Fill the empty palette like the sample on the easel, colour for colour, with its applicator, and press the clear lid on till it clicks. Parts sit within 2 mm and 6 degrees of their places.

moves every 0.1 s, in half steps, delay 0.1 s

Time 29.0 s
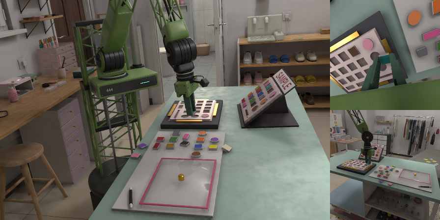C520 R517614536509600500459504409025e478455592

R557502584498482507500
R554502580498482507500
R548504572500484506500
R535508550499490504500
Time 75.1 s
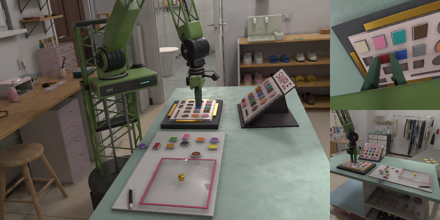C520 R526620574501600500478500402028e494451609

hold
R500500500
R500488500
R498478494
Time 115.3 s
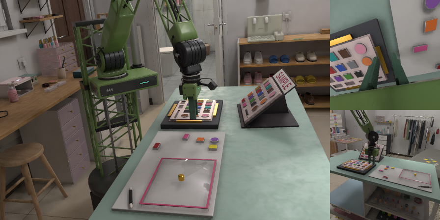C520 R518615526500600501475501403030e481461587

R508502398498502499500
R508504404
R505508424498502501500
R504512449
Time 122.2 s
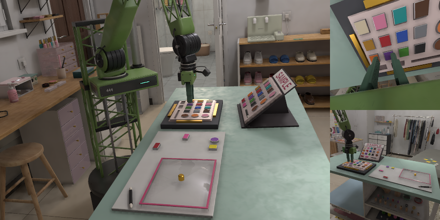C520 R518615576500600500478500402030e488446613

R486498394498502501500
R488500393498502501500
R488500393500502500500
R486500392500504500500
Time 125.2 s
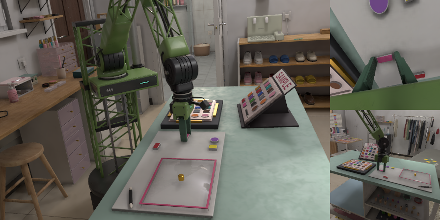C520 R509623505500600500472500404047e476472573

R500500500500500500460
R500500500500500500462
hold
hold
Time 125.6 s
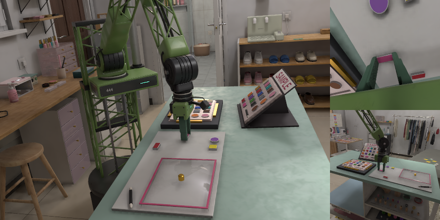C520 R509623505500600500472500404037e476472573

R500498500
R500486500
R499470504
R500460529
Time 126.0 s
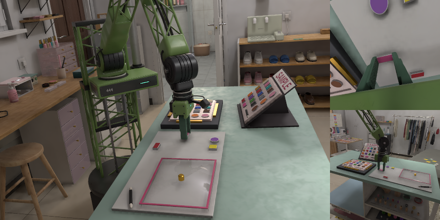C520 R509621505500600500472500404037e475472574

R498458559500498500500
R497470584
R497486599500498500500
R497496607502496499500
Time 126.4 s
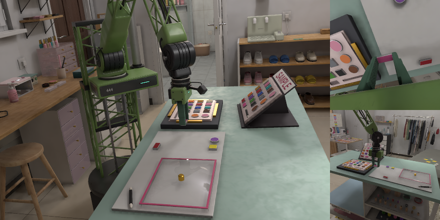C520 R508614520500600499473499404037e474462583

R496496609
R495498607502498501500
R497500607502498501500
R497500607500496500500
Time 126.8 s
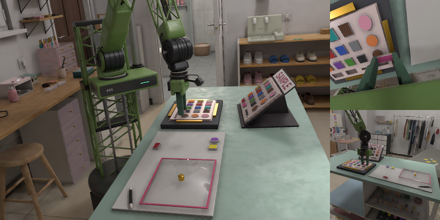C520 R508614540500600499475499403037e476453594

R497500607
R498500601502498501500
R497504590502498501500
R498510565502498499500
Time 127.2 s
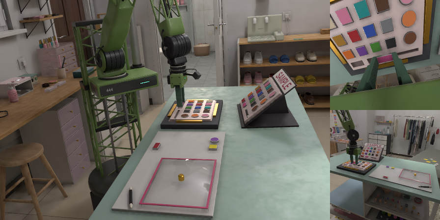C520 R507614566500600499477499403037e479446605

R499514540
R498510515
R499504504
hold
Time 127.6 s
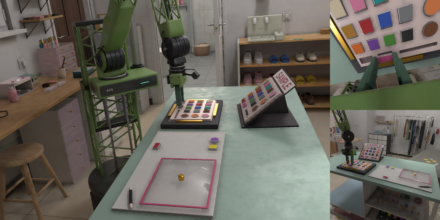C520 R507616574500600500477500403037e481445608

hold
R499506498500498500500
R499512498
R499514498
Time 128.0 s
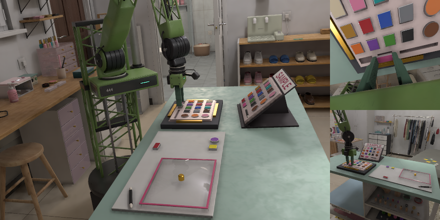C520 R507617573500600500478500402037e481446608

R500510500
R500506500
R502506499
hold
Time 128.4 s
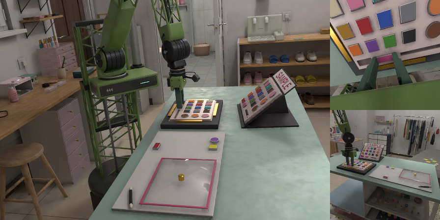C520 R507619573500600500478500402037e483447606

R500502500
hold
hold
R500500500501500502510
R500500500501500502505
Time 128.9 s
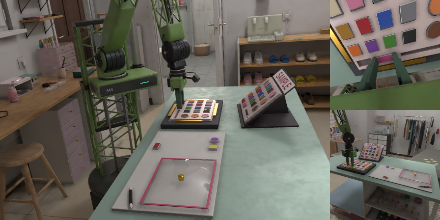C520 R507619573500600500478500402037e483448606

hold
hold
R499500498
R499490498
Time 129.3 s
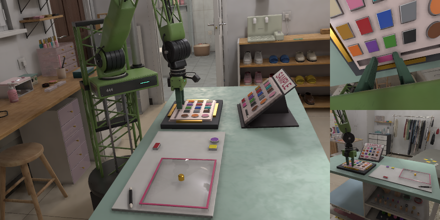C520 R507619573499600500478500402042e483447606

R498480494
R490480465
R480490431
R473496406500502500500
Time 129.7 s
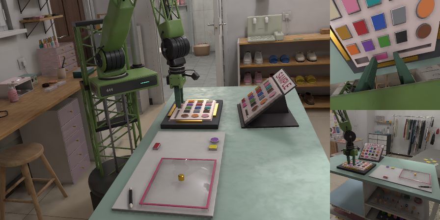C520 R505616568499600500478500402042e480446606

R471496398
R470496394
R470500394500502500500
R472498394
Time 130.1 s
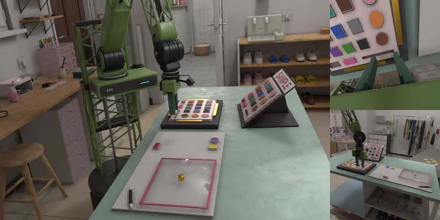C520 R499615545499600501477500403042e473450596

R472498394498502499500
R470500394
R469500392
R469500392500502500500
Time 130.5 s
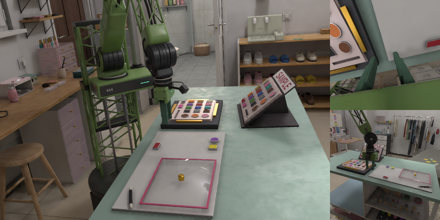C520 R493614525500600500476500403042e466456585

R470500394
R472502402498502501500
R477506411
R481510435
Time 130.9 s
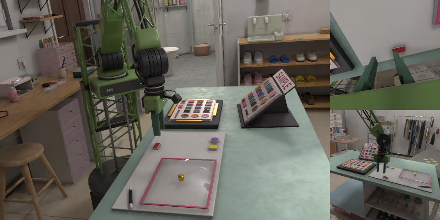C520 R486615500500600500475500403042e460465574

R488512460
R497508482
hold
hold
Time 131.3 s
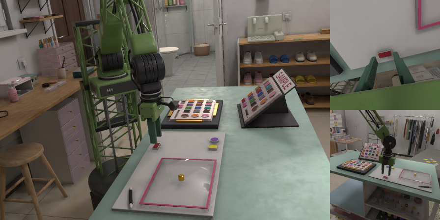C520 R483617492500600500475500403042e458470568

hold
hold
R498516501500502500505
R499532502
R498534501
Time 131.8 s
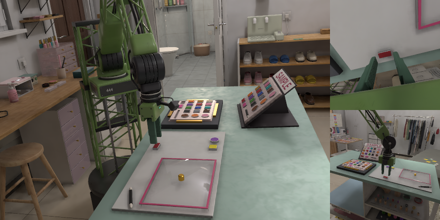C520 R483618492500600500474500403043e458471568

R500522500
R500510500
hold
hold
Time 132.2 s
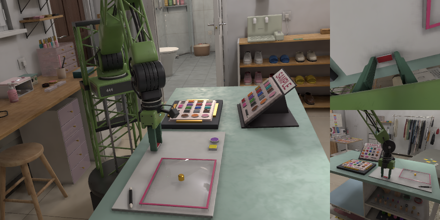C520 R483623492500600500474500403047e459474565

R500500500
R500502500500502500460
R500500500500502500460
R500500500500500500460
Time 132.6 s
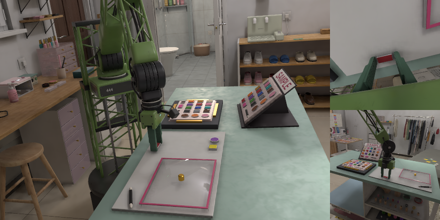C520 R483623492500600500473500404042e459474565

R500500500500500500462
hold
hold
R500496500
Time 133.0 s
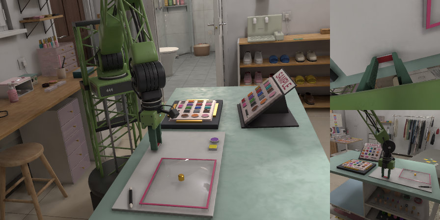C520 R483623492500600500473500404037e459474565

R500484500
R501472504
R507462525500498500500
R515460552
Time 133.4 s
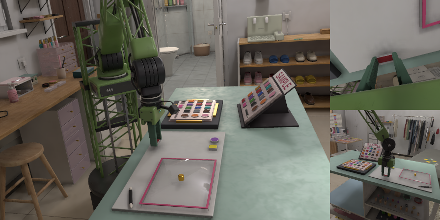C520 R483619493500600500473500404037e459472567

R520470577
R524484591
R527494596502498499500
R528498598
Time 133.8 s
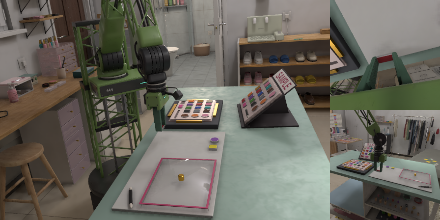C520 R488614510500600499474499403037e461462577

R526500599
R526500599
R528498598500498500500
R528498598
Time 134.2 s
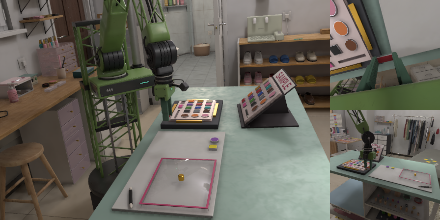C520 R494614532500600500475500403037e466454588

R528498598502498499500
R526500599
R526500597
R526500599501498502500
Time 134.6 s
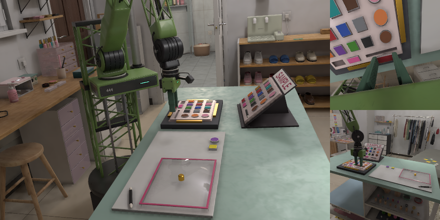C520 R501613554500600500476500403037e472448598

R528500598
R527500596502498499500
R524502591
R521504581
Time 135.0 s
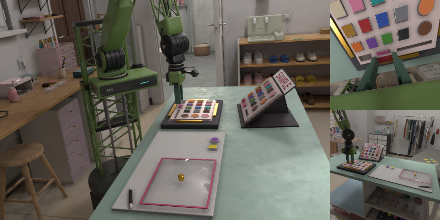C520 R506614575500600500477500403037e479444609

R517508560
R510512537500498500500
R504510515
hold
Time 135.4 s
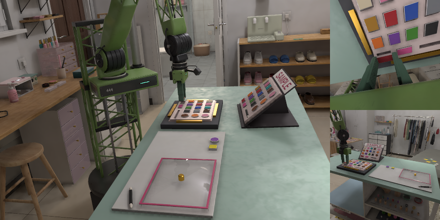C520 R510616586500600500478500402037e485443615

R500500500
hold
hold
R500506500
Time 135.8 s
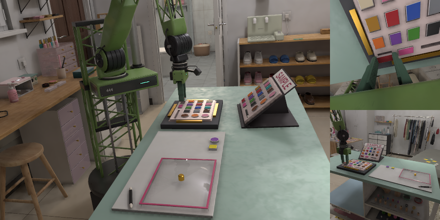C520 R510616587500600500478500402037e486443615

R500514500
R500514500
R498510501
R498508501
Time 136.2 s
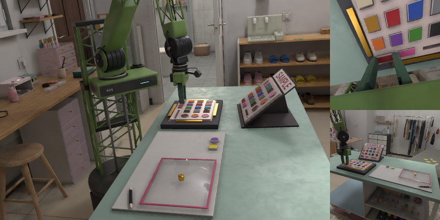C520 R510618587500600500478500402037e487444614

R500508500
R500506500500502500500
R500504500
hold
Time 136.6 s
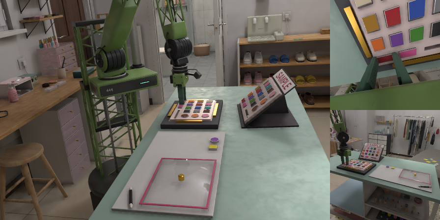C520 R510619587500600500477500403037e487445612

hold
R500500500500500500510
R500500500500500500505
hold
hold
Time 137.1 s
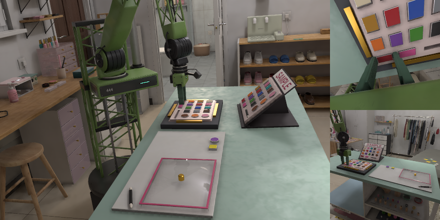C520 R510619586500600500477500403044e487445613

R500496500
R500484500
R496480480500504500500
R487488448500510500500
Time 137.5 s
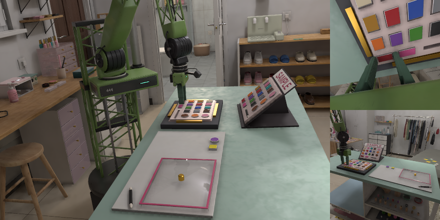C520 R510618587500600500477500403042e486444614

R480498416500516500500
R476498401500522500500
R474496393500524500500
R473498391500522500500
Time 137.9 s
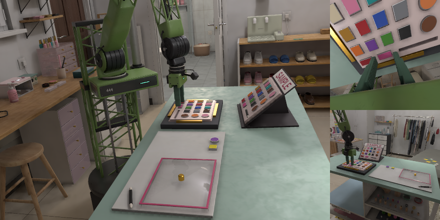C520 R506616570500600500466500406042e480446606

R474498393500522500500
R474500393500522500500
R474500393498524501500
R474500393498524501500
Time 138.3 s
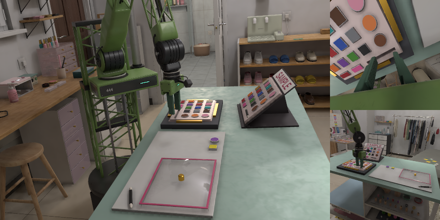C520 R500615547500600501450501413042e472451595

R474500395498522501500
R474500393498522501500
R474500393498522501500
R476500393500522500500
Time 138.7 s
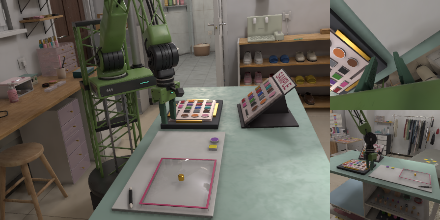C520 R494615523500600500436500423042e466457584

R476500393500524500500
R476500393498524501500
R474502393498522501500
R474502393498522501500
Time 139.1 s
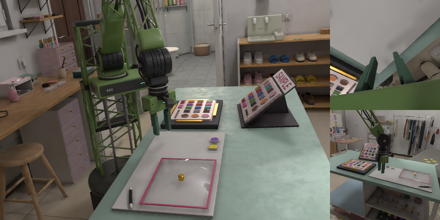C520 R488615499500600501423500436042e461467572

R474502393498524501500
R474500395498524499500
R474500393499522498500
R474502393500522500500
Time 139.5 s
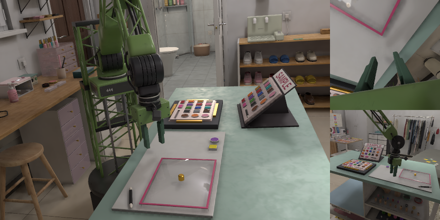C520 R482615476500600500413500451042e456478561

R476502393498522501500
R476500395498522501500
R474502393498522501500
R473504391498524501500
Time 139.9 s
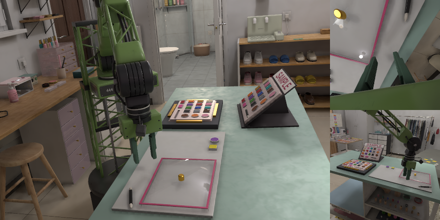C520 R476615452500600501406500466042e452494549

R477502396498522501500
R479504406498520501500
R482510424498516501500
R488518451498512499500
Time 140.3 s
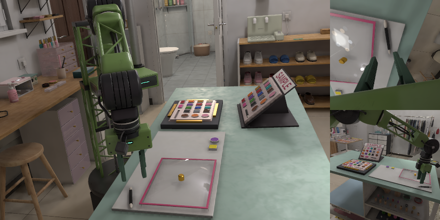C520 R471615432500600501402500480042e448517538

R495518474499508498500
R499510490
hold
R501500502498500501500
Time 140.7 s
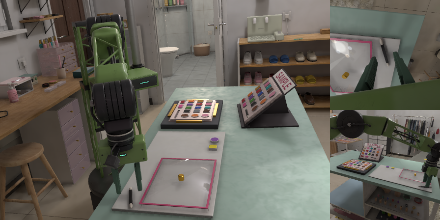C520 R469618423500600501401501489042e447529533

hold
R500500500
R500504500500500500475
R501510502
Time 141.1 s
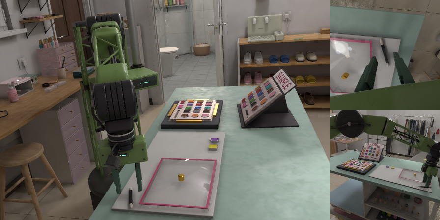C520 R469618423500600500401500489042e447528533

R501516502
R500518500
R500518500
R500518500
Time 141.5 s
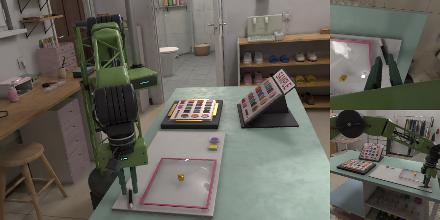C520 R469621423500600500401500489017e447529533

R500514500
hold
hold
hold
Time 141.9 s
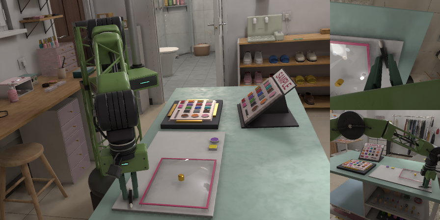C520 R469624423500600500401500489017e447531533

R500500500
R500500500500500500483
hold
hold
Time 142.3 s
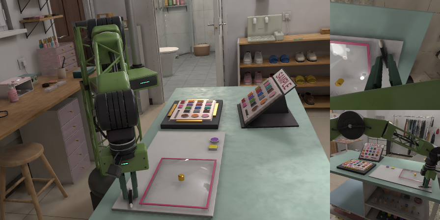C520 R469624423500600500401500489011e447531533

hold
hold
hold
R500494500
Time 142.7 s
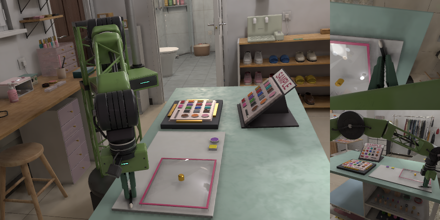C520 R469624423500600500401500489007e447531533

R500480500
R503466512500502500500
R509456537501504502500
R516458564501506502500
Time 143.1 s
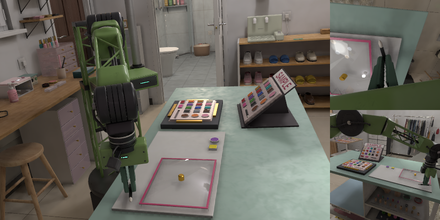C520 R469619425500600500401500490007e447527534

R522472585500506500500
R526490597500506500500
R525496601502506499500
R525496601502508499500
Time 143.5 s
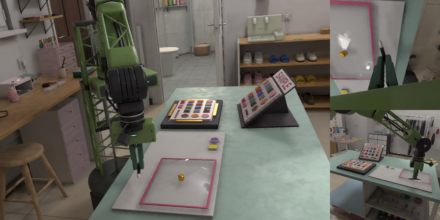C520 R474614444500600499400500494007e450503544

R525498601502508499500
R527498601502508499500
R525498601502508499500
R525498601502506501500
